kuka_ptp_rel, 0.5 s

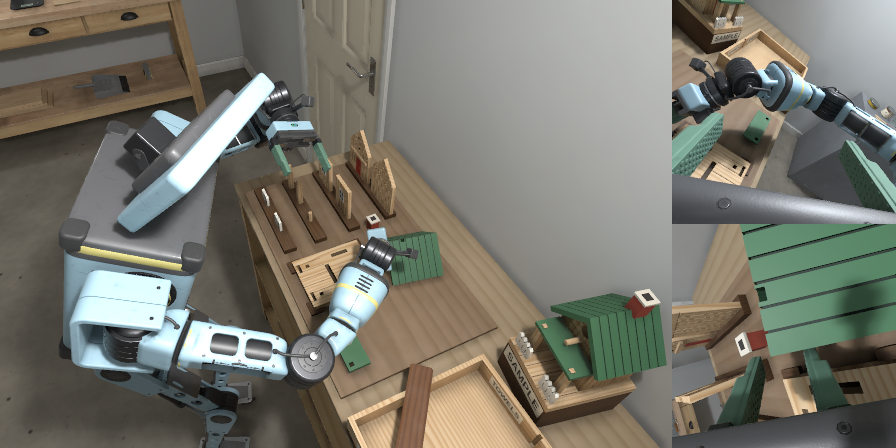R joints 93 11 -75 75 -97 49 53, 584 111 935, 18 71 -68, 12 -70 -70, 37. L joints 79 50 -17 136 -82 71 32, 390 129 1216, 34 -85 -41, -79 -50 37, 110. Torso joints 436. Base. Camera 397 -718 1923, 5 68 -73, 100 -7 0

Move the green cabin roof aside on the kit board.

R: PTP_REL {A1 -0.49, A2 -2.34, A3 -0.41, A4 -2.70, A5 -0.34, A6 -0.79, A7 -0.66}
R: GRIP(34.5)
L: PTP_REL {A1 -0.08, A2 0.03, A3 0.06, A4 -0.03, A5 0.05, A6 -0.01, A7 -0.09}
